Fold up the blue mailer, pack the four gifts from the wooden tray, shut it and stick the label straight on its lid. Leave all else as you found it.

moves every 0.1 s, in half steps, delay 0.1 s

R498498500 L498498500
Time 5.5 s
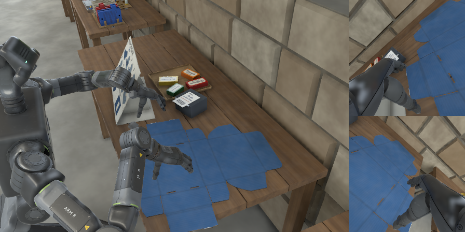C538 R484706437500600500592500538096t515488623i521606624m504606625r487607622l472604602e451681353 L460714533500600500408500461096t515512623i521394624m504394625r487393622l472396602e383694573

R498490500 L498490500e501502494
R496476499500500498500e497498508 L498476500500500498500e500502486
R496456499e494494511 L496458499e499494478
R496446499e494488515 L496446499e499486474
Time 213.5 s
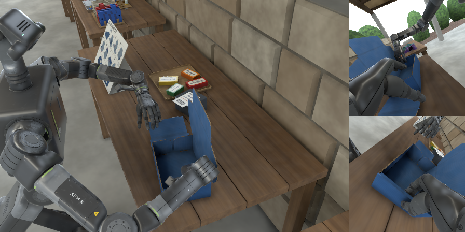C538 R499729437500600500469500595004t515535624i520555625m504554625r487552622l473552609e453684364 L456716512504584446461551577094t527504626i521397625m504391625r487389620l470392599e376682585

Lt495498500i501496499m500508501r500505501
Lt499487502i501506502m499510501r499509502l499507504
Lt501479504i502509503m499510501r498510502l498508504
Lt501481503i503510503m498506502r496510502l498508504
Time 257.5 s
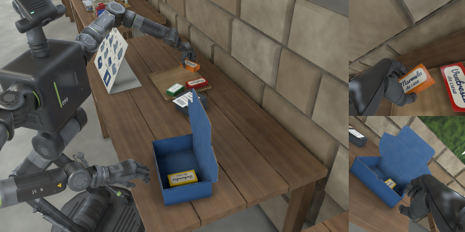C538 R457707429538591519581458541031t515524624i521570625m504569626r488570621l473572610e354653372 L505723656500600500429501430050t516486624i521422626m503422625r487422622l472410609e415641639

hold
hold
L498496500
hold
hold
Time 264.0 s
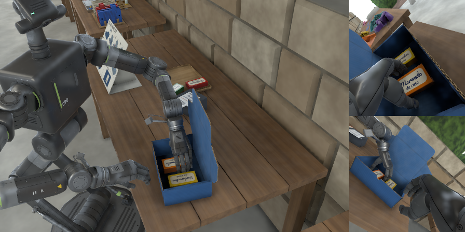C538 R457707428538591519581458541031t515524624i521570625m504569626r488570621l473572610e354654372 L488738478500600500478500598083t514502625i521405625m504404625r487404622l472402606e465686578

L500466502m500499500
L500446502m500501501
L499420504m500502501e518460504
L496402512498498500500l499497499
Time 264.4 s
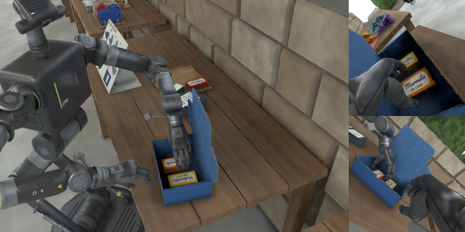C538 R457707428538591519581458541031t515524624i521570625m504569626r488570621l473572610e354654372 L488730478500600500478500598083t515502625i521405625m505403625r487404622l473407607e466683578

L488412547490488497500
L475438585483478494500
L468474619479472491500
L465500629477470491500
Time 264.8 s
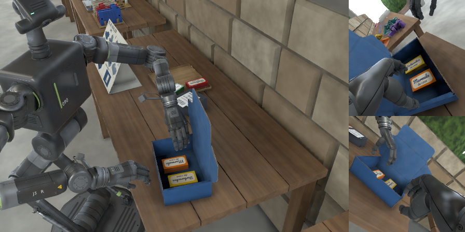C538 R457707428538591519581458541031t515524624i521570625m504569626r488570621l473572610e354654372 L485714489505600492468509594083t515502625i521405625m505404626r487404622l472404606e465677590

L471510631481470493500
L481508633486474496500
L499504631496480499500
L515502629503484504500
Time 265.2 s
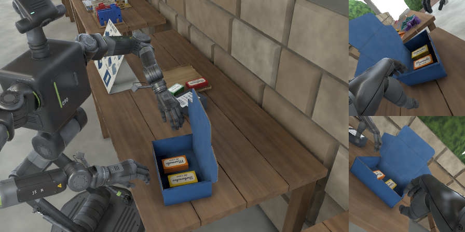C538 R457707429538591519581458541031t515524624i521570625m504569626r488570621l473572610e354654372 L481715516512598481451522584083t515502625i521405625m505404626r487404622l472404606e445672619

L532498627513490510500
L541494622519494513500
L547492619520496515500
L549492619522498515500
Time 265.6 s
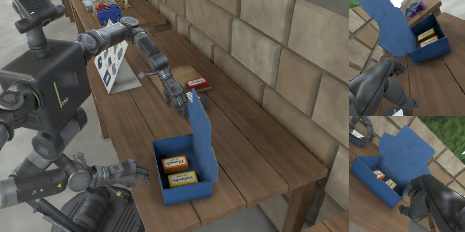C538 R457707429538591519581458541031t515524624i521570625m504569626r488570621l473572610e354654372 L487715543507599491444511582083t515502625i521405625m505404626r487404622l472404606e432657632

L547492617520500515500
L545494619517502512500
L541494622511504508500
L538496626507506505500
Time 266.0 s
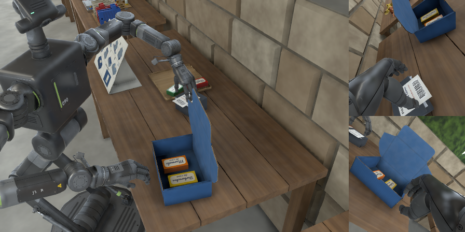C538 R457707429538591519581458541031t515524624i521570625m504569626r488570621l473572610e354654372 L497714568497600504444495583083t515502625i521405625m505404626r487404622l472404606e428651635

L534498625504508503500
L532498625500510500500
L530500627498512498500
L530500627497512496500
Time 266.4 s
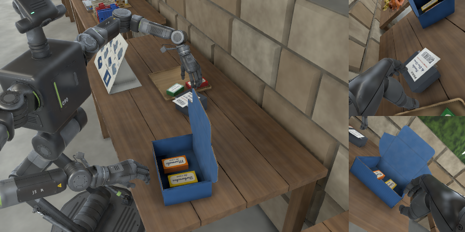C538 R457707429538591519581458541031t515524624i521570625m504569626r488570621l473572610e354654372 L504713594496600505449494586083t515502625i521405625m505404626r487404622l472404606e424647636

L530500627495514495500
L530504625494512497500
L527518615496512497500
L522534594498510498500e553540469
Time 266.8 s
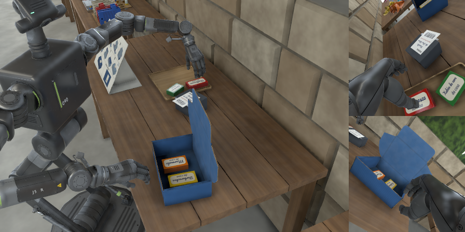C538 R457707429538591519581458541031t515524624i521570625m504569626r488570621l473572610e354654372 L510714620499600501456499590083t515502625i521405625m505404626r487404622l472404606e428651635

L513546556500506498500
L506546519
L498532502
hold
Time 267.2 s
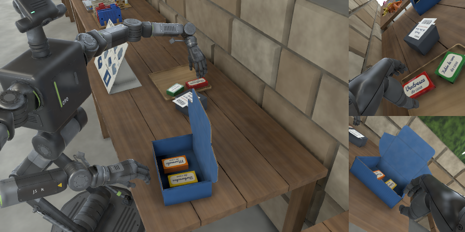C538 R457707429538591519581458541031t515524624i521570625m504569626r488570621l473572610e354653372 L512724630500600500460500592083t515502625i521405625m505404626r487404622l472404606e436658629

hold
hold
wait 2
L501498496
L503498494
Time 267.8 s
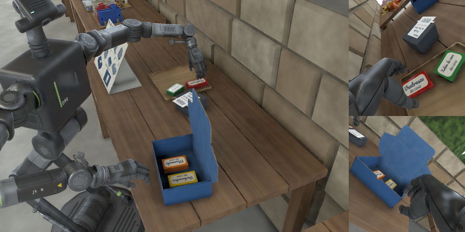C538 R457707429538591519581458541031t515524624i521570625m504569626r488570621l473572610e354653372 L512724630500600500460500591083t515502625i521405625m505404626r487404622l472404606e436658629

hold
hold
hold
L504522499t500496500i500505500m499504500r500504500l500504502
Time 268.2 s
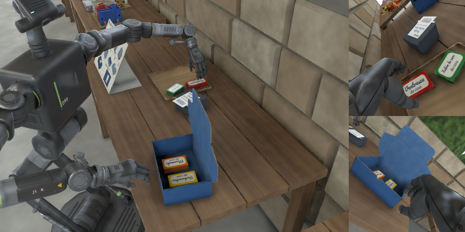C538 R457707429538591519581458541031t515524624i521570625m504569626r488570621l473572610e354653372 L513724630500600500460500591083t515502625i521405625m505404626r487404622l472404606e436659629

L508546499
L508558499i500505500m500504500r500504500l500504502
L504550499t500497500i500505500m500505500r500504500l500504501
L500538498t500496500i500505500m500505500r500504500l500504501
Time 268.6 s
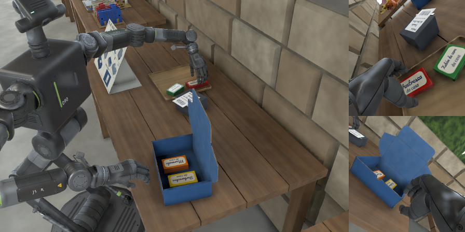C538 R457707429538591519581458541031t515524624i521570625m504569626r488570621l473572610e354653372 L514733630500600500460500591074t515498625i521411625m504409626r487408622l472408608e440663626

L498522498i500505500m500505500r500504500l500505500
L498508500t500497500i500505500m500505500r500504500l500501499
Lt500497500i500505500m500505500r500504500l499499499
Lt500496500i501500500m500505500r500505500l499497498
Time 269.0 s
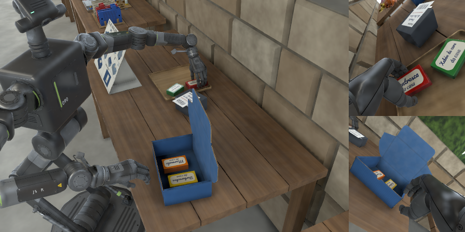C538 R457707429538591519581458541031t515524624i521570625m504569626r488570621l473572610e354653372 L514738630500600500460500591064t515494625i521416625m504415626r487413622l474417611e441666624

L500498498i500498500m500505500r500505500l499497498
Lt500496500m500506500r500505500l499497498
Lt500496500m500500499r500505500l499492498
Lt500499500i500501500m500501500r500505500
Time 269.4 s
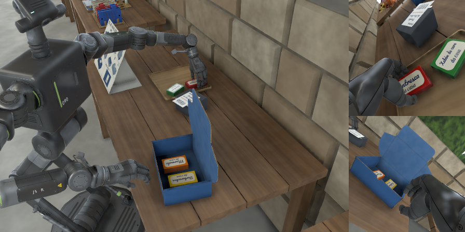C538 R457707429538591519581458541031t515524624i521570625m504569626r488570621l473572610e354653372 L514738630500600500460500591058t515491625i521415625m504420626r487420622l473418611e442666624

Lt500493500i500504500m500502499
L498494498t501486499i500508500m500505499
L498488500t501482498i500509499m500505499
L500472500t500484498m500506499r501504499
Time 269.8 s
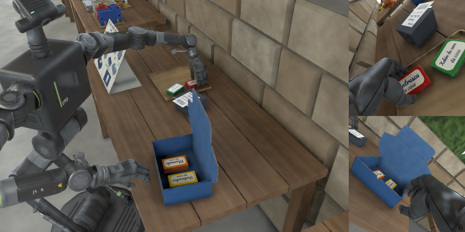C538 R457707429538591519581458541031t515524624i521570625m504569626r488570621l473572610e354653372 L514737630500600500460500591054t516489625i521420625m504420625r487421622l472410609e441666624

L500452498t499482498i500509499m500509499
L500430498l500501500
L498422498
L498444498i500507499
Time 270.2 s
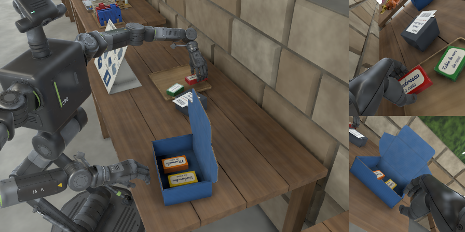C538 R457707429538591519581458541031t515524624i521570625m504569626r488570621l473572610e354653372 L514727630500600500460500591052t516488625i521421625m503422626r488422622l472411609e439662627

Ll500501500
L500494498
hold
Lt498482497l500502500
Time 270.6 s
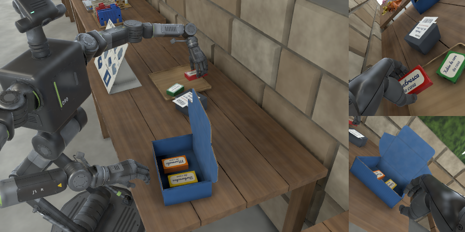C538 R457707429538591519581458541031t515524624i521570625m504569626r488570621l473572610e354653372 L514723630500600500460500591052t516488625i521421625m503422626r488422622l472412609e437659628

L496494487
L486488468498500500500
L473480442
L461474416498500498500l500501500
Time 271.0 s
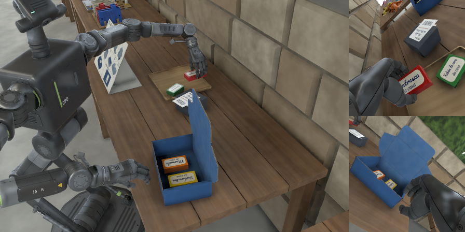C538 R457707429538591519581458541031t515524624i521570625m504569626r488570621l473572610e354653372 L512722626500600500460500591052t515489624i521421625m503422626r488422622l472414609e435658630

L451468397496500497500
L447466384
L447466382496500499500
L447466380496500499500e466466512
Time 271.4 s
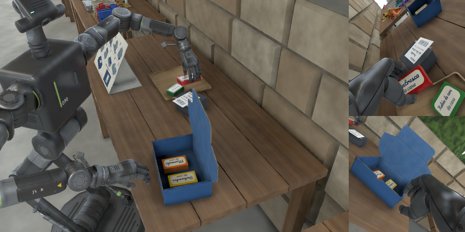C538 R457707429538591519581458541031t515524624i521570625m504569626r488570621l473572610e354653372 L502716605501600498460502591052t515489624i521421625m503422626r488422622l473415609e423647636

L445466380496500499500e471476508
L447464378494500497500i500507500m501507498l500501500
L449466380
L452470377496504499500
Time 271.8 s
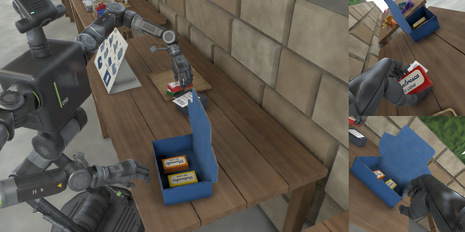C538 R457707429538591519581458541031t515524624i521570625m504569626r488570621l473572610e354653372 L491709581503600496459505591052t515489624i521421625m504422625r488422622l473416609e417641638

L458476375496506499500
L466484373498506500500
L475490370500508500500
L483498367500512502500
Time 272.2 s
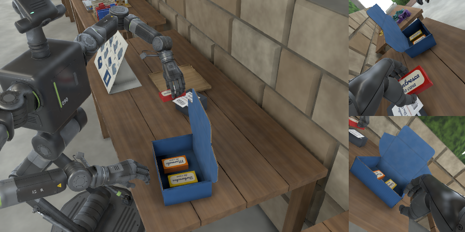C538 R457707429538591519581458541031t515524624i521570625m504569626r488570621l473572610e354653372 L483705555503600495463506593052t515489624i521421626m504422625r488422622l473416609e421644637

L491504368500514502500
L495508366500514500500
L497510367502514500500e601578408
L497512369502516500500e594564397
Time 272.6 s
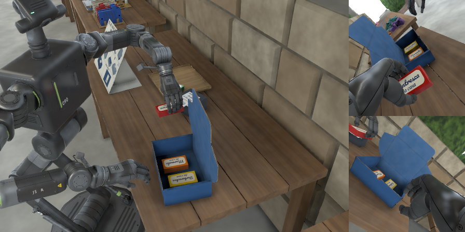C538 R457707429538591519581458541031t515524624i521570625m504569626r488570621l473572610e354653372 L481706527502600495473505596052t515489624i521421626m504422625r488422622l473416609e440663626

L499512369502516500500e585554388
L497512369502516500500e576548381
L499510365502514500500e567538372
L503510367502512500500e557526370
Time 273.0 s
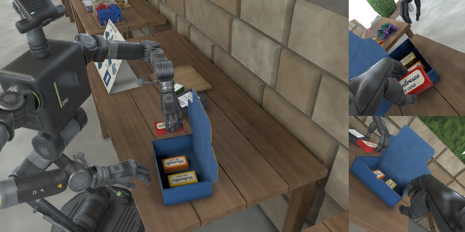C538 R457707428538591519581458541031t515524624i521570625m504569626r488570621l473572610e354653372 L480710500500600497484503599052t515489624i521421626m504422625r488422622l473416609e458675603

L511504368500508498500
L523502372500502498500
L536500378502494500500
L547506389502486500500
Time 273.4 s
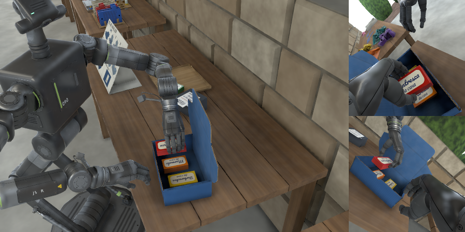C538 R457707428538591519581458541031t515524624i521570625m504569626r488570621l473572610e354654372 L484711472500600499487501599052t515489624i521421626m504422625r488422622l473416609e468679575

L545524415500484500500
L531554450498488498500
L514574482
L504574499
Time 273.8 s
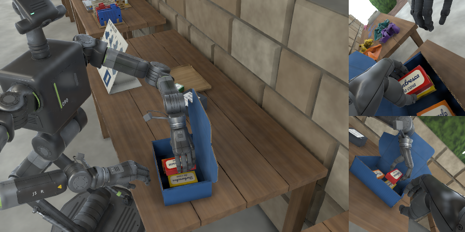C538 R457707428538591519581458541031t515524624i521570625m504569626r488570621l473572610e354654372 L491719456500600501479499598052t515489624i521421626m504421625r488422622l473416609e470680556

L501556504
L499542504
L500524502
hold
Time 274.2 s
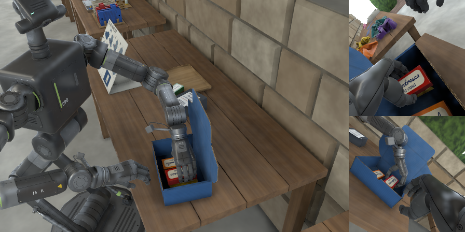C538 R457707428538591519581458541031t515524624i521570625m504569626r488570621l473572610e354654372 L491730456500600500479500598052t515489624i521421626m504421625r488422622l473416609e467686555

hold
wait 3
L499496504t500482498r500503500l500501500
L497496506
L497496506
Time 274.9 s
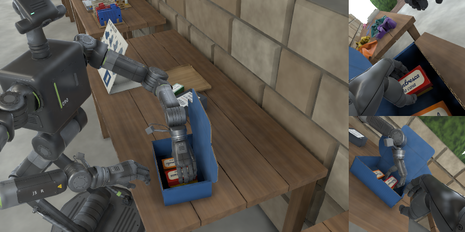C538 R457707428538591519581458541031t515524624i521570625m504569626r488570621l473572610e354654372 L492731456500600500479500598052t515489624i521421626m504421625r488422622l473416609e466686555

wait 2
L500498502t500484498i500506499l500501500
Lt500494500i500502500m500503500r500501500
Lt500501500i500499500m500499500r500499500l500499500
Li500499500l500498500
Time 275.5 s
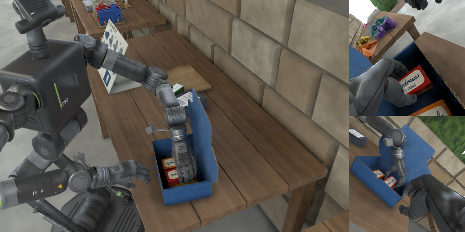C538 R457707428538591519581458541031t515524624i521570625m504569626r488570621l473572610e354654372 L491731457500600500479500598054t516490624i521420626m504421626r487421622l473418609e466686556

Lt500501500i500498500m500498500r500498500l500497500
Lt500501500i500498500m500498500r500497500l500497500
Lt500504500i500495500m500495500r500495500l500495500
Lt500509500i500490500m500489500r500489500l501494499
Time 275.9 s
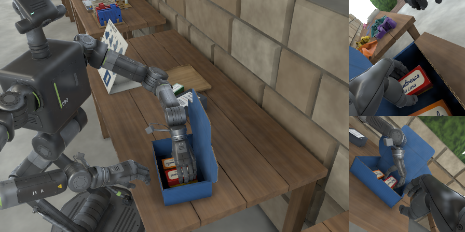C538 R457707428538591519581458541031t515524624i521570625m504569626r488570621l473572610e354654372 L491731456500600500479501598058t516492624i521418626m504419626r487419622l472414609e466686556

Lt500509500i500489500m500488500r500488500l501495499
Lt499505500l500495498
hold
Ll499497499
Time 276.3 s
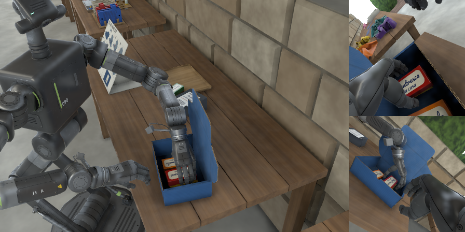C538 R457707428538591519581458541031t515524624i521570625m504569626r488570621l473572610e354654372 L491731456500600500479501598079t515500624i521407626m504406626r487406622l473407608e466686556

hold
L498492502
L498486502
L500468502
